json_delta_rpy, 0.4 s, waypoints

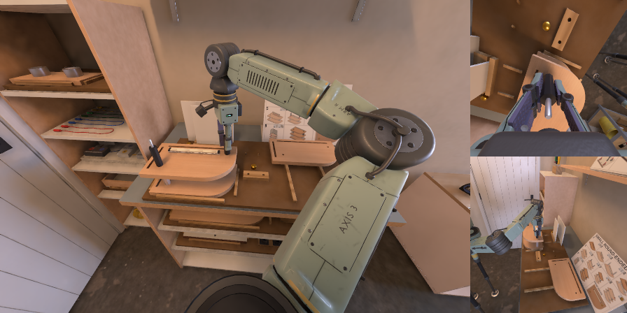R 679 74 178, 0 0 -100, -92 -39 0, 20. Base. Head 5 40. Camera 241 7 488, 76 7 -64, 9 -100 0

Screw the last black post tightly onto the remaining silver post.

{"arm": {"position": {"x": 0.4, "y": -0.1, "z": 0.4}, "rotation": {"roll": 0.0, "pitch": -0.1, "yaw": -36.6}, "grip": 0.00}, "base": {"forward": -0.6, "left": 0.0, "turn_left": 0.0}}
